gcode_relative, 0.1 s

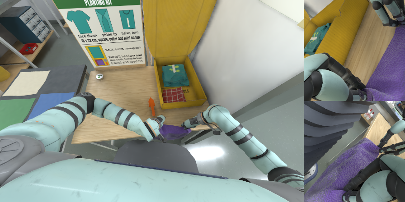R 295 -170 793, 0 0 -100, -16 99 0, 0, tips 12 32 105, 17 43 106, 3 39 104. L 291 -14 817, 0 0 -100, -92 39 0, 0, tips 12 -31 105, 18 -43 106, 4 -42 105. Base. Head 7 55. Camera 98 7 1411, 50 7 -86, 12 -99 -1

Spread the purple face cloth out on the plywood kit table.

G4 P0
